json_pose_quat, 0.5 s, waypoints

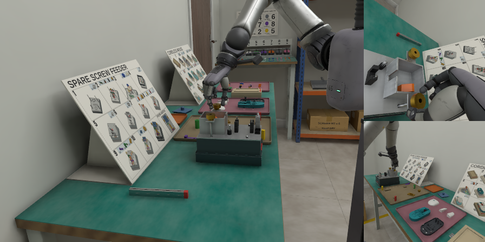R 456 -46 143, -1 -1 -100, 87 49 -1, 19, tips 13 18 104, 13 61 105, 6 37 62, -9 34 55. Base. Camera 614 802 369, -6 -95 -30, -99 8 -6
{"arm": {"position": [0.456, -0.046, 0.143], "rotation": [0.000, -0.507, -0.862, 0.007], "gripper": 0.019, "thumb": [0.013, 0.018, 0.104], "index": [0.013, 0.061, 0.105], "middle": [0.006, 0.037, 0.062], "ring": [-0.009, 0.034, 0.055]}, "base": [0.000, 0.000, 0.000]}

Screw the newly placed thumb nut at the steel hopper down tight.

{"arm": {"position": [0.458, -0.048, 0.144], "rotation": [-0.001, -0.151, -0.989, 0.000], "middle": [0.006, 0.037, 0.063]}}
